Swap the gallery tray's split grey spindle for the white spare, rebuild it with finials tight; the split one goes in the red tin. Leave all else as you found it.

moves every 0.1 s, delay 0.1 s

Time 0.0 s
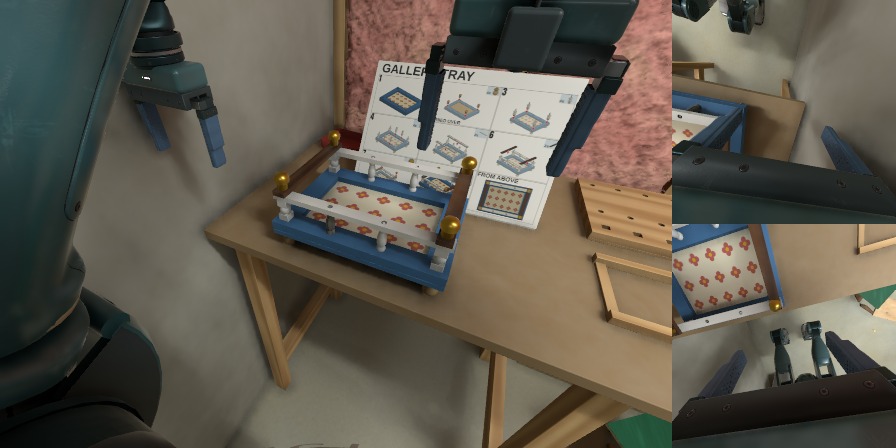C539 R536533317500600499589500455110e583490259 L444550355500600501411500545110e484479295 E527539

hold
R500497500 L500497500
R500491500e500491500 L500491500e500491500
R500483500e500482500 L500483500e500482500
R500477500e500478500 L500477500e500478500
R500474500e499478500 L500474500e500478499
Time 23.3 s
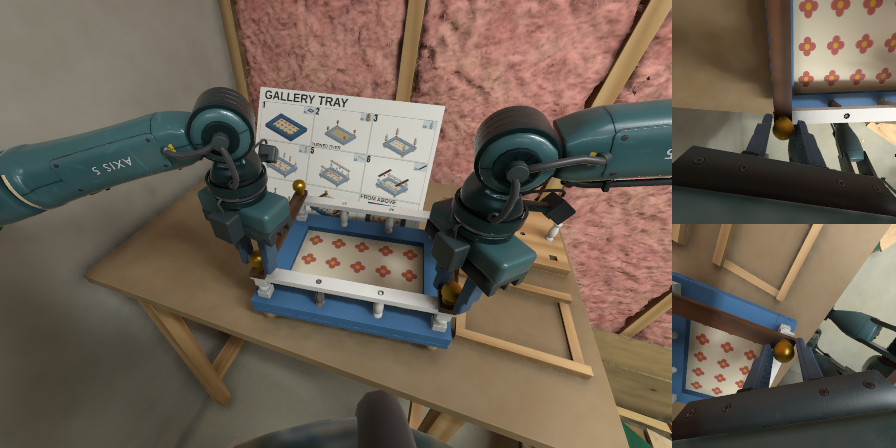C541 R538584308501600499529499404033e605510280 L471583324501600502583500444032e399544304 E507541

R500500500500557500500 L500500500500559500500
R500499500500557500500 L500500500500558500500
R500500500500557500500e495488497 L500500500500559501500e500497500
R500500500500557500500 L500500500501559501500
R499500500500557500500 L500500500500558500500
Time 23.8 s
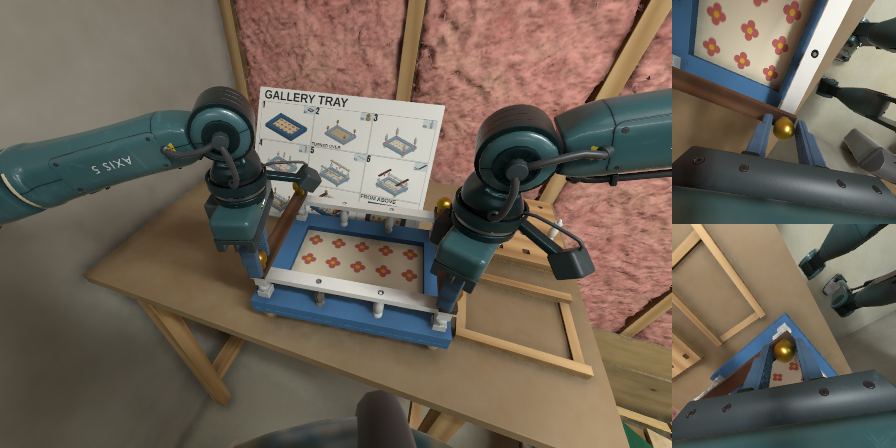C541 R539584308500600499421500438033e602503278 L471583324501600502474502403032e399544304 E507541

R500500500500557500500e493487497 L500500500500558500500
R500500500500556500500 L500500501500559501500
R500500500500556500500 L500500500500559501500
R500500500500549500488 L500500500500550500488
R500500500500508500500 L500500500500509500500
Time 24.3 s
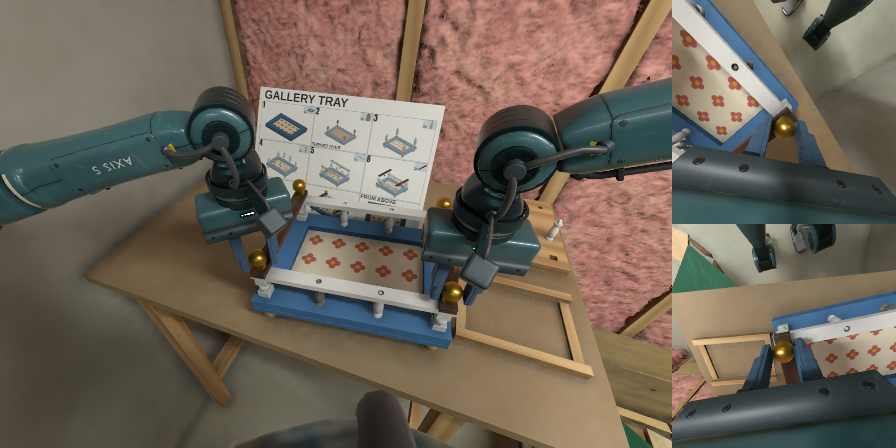C541 R539584309500600499407501536032e599497277 L471583324501600502403502476028e399544304 E507541

R499500500500464500500e504506502 L500500500500465500500
R500500500500445500500 L500500500500445500500
R500500500500441500500 L500500500500441499500
R501500500500441500494 L500500500500441499493e500496500
R501500500500442500500e506510502 L500500500500441499504
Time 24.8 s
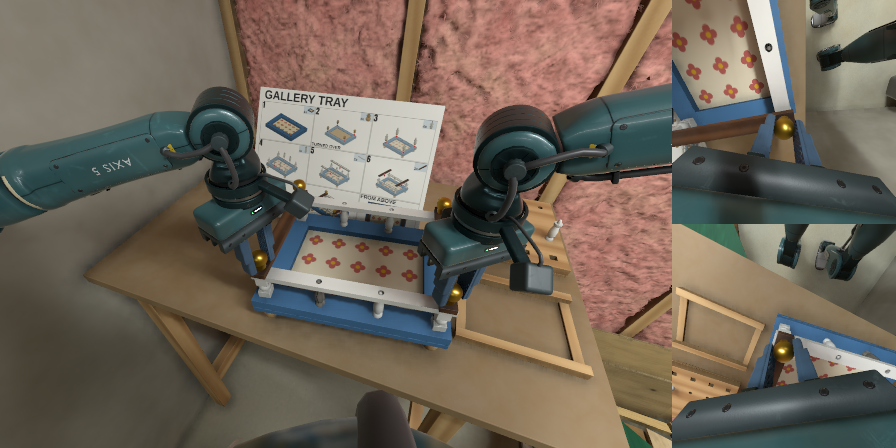C541 R538584308500600499415500448025e602503278 L471583324501600502459502409025e399544304 E507541

R501500500501441500500 L500500500500441499500
R500500500501441500500 L500500500500441499500
R500500501500442500500e504510502 L500500500500441500500
R500500501500441500500 L500500500500441500500
R500500501500441500500 L500500500500442499500
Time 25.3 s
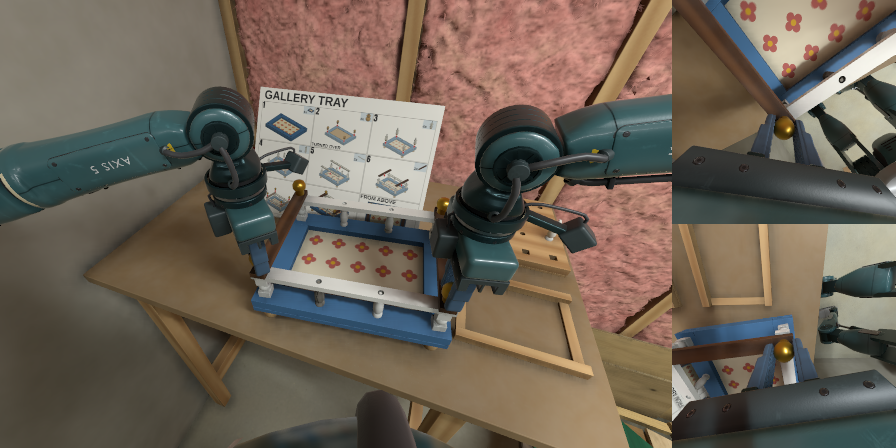C541 R538584308500600499499499400025e605508279 L471583324501600502556501417025e399543304 E507541

R501500500501441500500e503508501 L501500500500441499500
R500500500501442500500 L501500500500441499500
R500500500500442500500 L501500500500442499500
R500500501500441500500e501507502 L501500500500442499500
R500500500500441500500 L501500500500441499500
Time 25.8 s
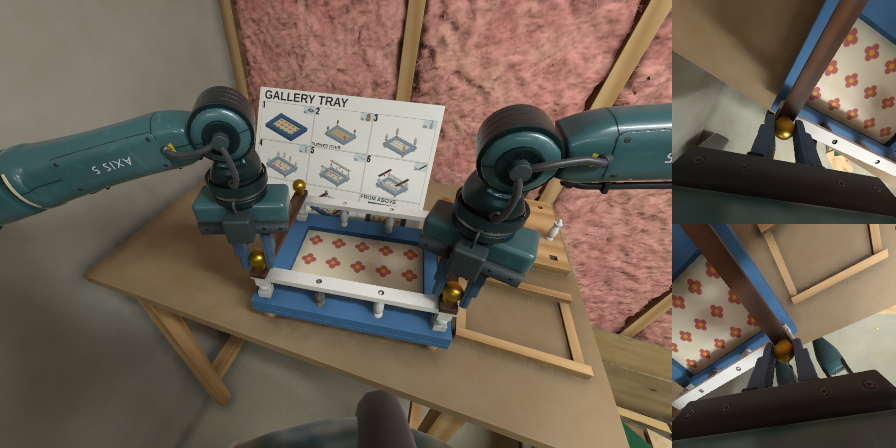C541 R538584308500600499594500467025e607514280 L471583324500600502597499526025e399544304 E507541

R500500500500442500500 L501500500500441498500
R501500500500442500500e502507501 L500500500500441498500e498497499
R501500500500442500500 L500500501500442499500
R500500500500449499510 L500500501500450500510
R500500500500490499507e498499501 L500500500500491500507
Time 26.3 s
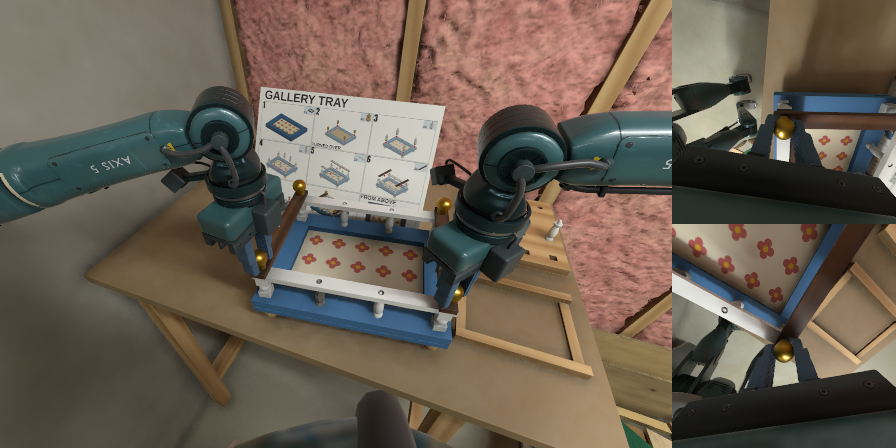C541 R538584309500600500580501560025e608518281 L471583324501600501532499595025e399544304 E507541

R500500500500535499500 L500500500500535500500
R500500500500555500500 L500500500500555500500
R500500500500558500500e498492499 L500500500501558500500
R500500500500559500500 L500500500501558500500
R500500500500559500500e498490498 L500500500500559501500
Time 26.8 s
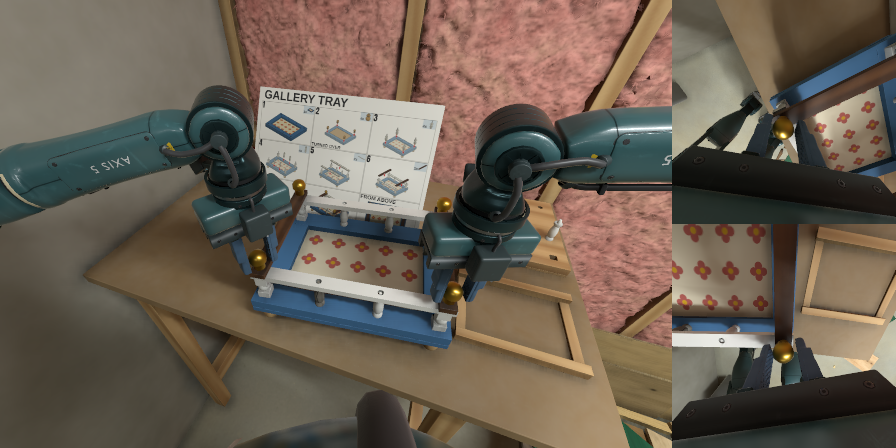C541 R538584309501600500600499492032e607515280 L471583324501600502586498550032e399544304 E507541

R500500500500558500500 L500500500500559501500
R500500500500559500500 L500500500500559500500
R500500500500559500500e498492498 L500500500500559500500
R500500500501558500500 L500500500500558501500
R499500500501559500500e496489498 L500500500500559501500
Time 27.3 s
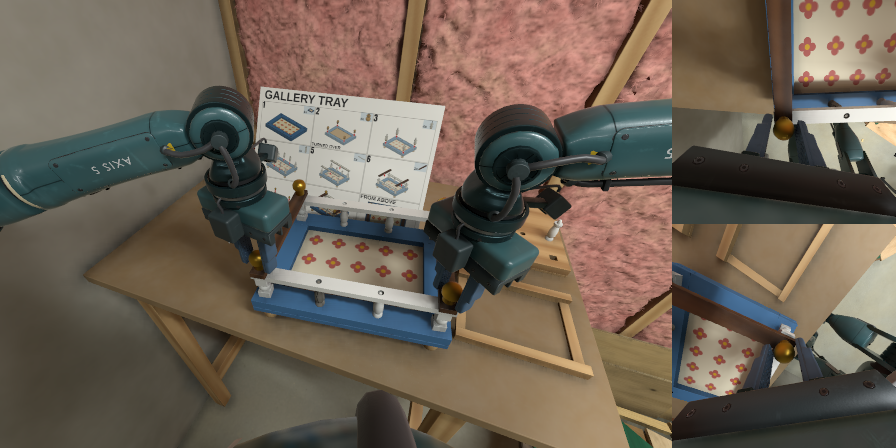C541 R539584309501600499536499407032e606511280 L471583324501600501583500444032e399544304 E507541

R500500499500559501500 L500500500500559500500
R500499500500558501500e496489497 L500500500500558500500e499497499
R500500500500558500500 L500500500500558500500
R500500500500559500500 L500500500500559500500
R499500500500559500500e493487497 L500500500500559500500
